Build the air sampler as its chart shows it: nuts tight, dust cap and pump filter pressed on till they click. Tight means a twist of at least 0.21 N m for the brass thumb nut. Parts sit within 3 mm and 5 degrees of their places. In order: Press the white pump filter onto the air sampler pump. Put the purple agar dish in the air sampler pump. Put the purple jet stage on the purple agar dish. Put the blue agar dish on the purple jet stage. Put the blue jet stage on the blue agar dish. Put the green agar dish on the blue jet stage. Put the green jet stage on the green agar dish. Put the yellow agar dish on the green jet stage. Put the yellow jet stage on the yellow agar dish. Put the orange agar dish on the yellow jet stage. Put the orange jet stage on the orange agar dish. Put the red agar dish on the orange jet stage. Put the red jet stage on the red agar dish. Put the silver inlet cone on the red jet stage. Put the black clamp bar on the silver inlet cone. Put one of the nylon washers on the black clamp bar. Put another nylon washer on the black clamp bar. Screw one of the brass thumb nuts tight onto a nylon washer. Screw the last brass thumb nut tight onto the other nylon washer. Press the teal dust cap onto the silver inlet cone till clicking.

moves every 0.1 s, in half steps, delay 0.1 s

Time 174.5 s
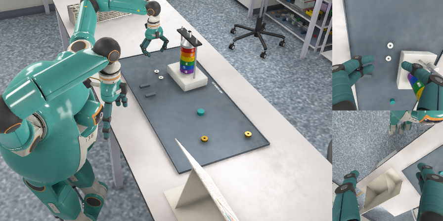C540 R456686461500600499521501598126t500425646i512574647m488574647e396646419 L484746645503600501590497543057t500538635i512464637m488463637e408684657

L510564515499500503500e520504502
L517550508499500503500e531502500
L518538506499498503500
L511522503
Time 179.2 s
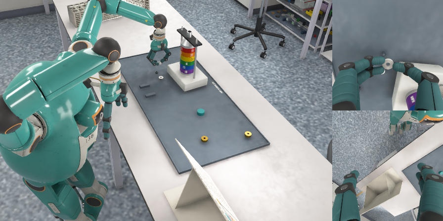C540 R456686461500600499521501598126t500425646i512574647m488574647e396646419 L492755650500600499588501548015t500518629i512487631m488486631e418684657

L525400510501492502500
L525398510501494502500
L526402507501496502500
L529402505500496500500
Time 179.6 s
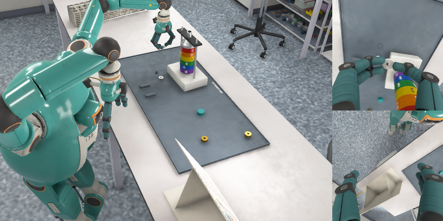C540 R456687461500600499521501598126t500425646i512574647m488574647e396645419 L497733652499600499585501553015t500519629i512487631m488486631e423683656

L533402503
L535406499
L539414494503504501500
L542430488502506499500
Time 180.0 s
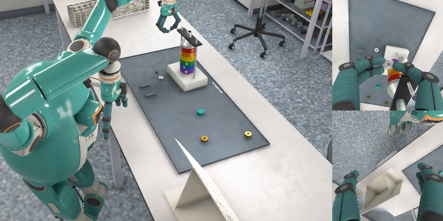C540 R456686461500600499521501598126t500425646i512574647m488574647e396645419 L504712652500600499584501554015t500519629i512487631m488486631e436679652

L543450485502508499500
L544474484502510499500
L546490483500510500500
L544502484501510502500
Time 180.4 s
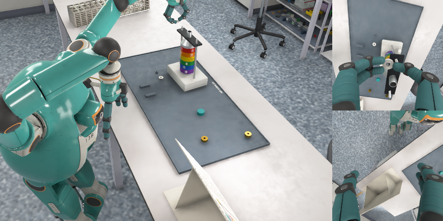C540 R456686461500600499521501598126t500425646i512574647m488574647e396645419 L514702649500600500588500548015t500519630i512487631m488486631e447676645

L536508487502508499500
L522506493502504499500
L506502499
hold
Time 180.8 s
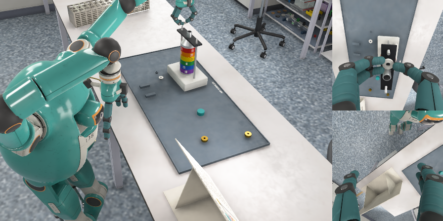C540 R456686461500600499521501598126t500425646i512574647m488574647e396645419 L520703646500600500590500544015t500519630i512487631m488486631e452676642

hold
hold
hold
L495502510
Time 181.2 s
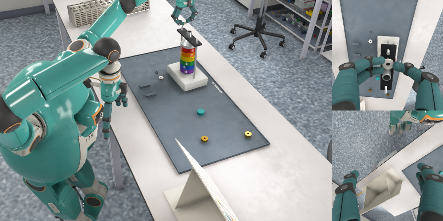C540 R456686461500600499521501598126t500425646i512574647m488574647e396645419 L520703647500600500590500544015t500519630i512487631m488486631e452676642

L490504518
L490508518
L494512513t500497499i500504497m500504497
L497514507
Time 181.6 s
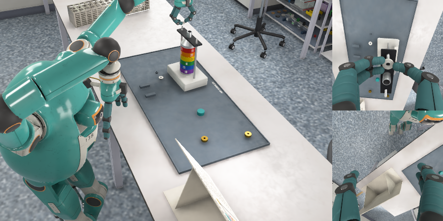C540 R456686461500600499521501598126t500425646i512574647m488574647e396645419 L518705650500600500590500544015t500519630i512487631m488486631e450677644

L498512501
L500508500
L500508500
L500510500
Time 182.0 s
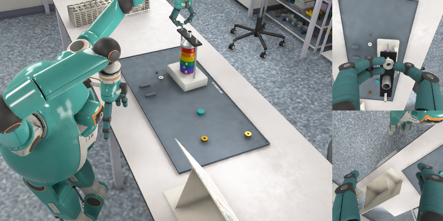C540 R456686461500600499521501598126t500425646i512574647m488574647e396645419 L518707650500600500590500544015t500519630i512488630m488487630e449678645

L500512500
L500514500
L500516500i500502499m500503499
L501516502497500499500
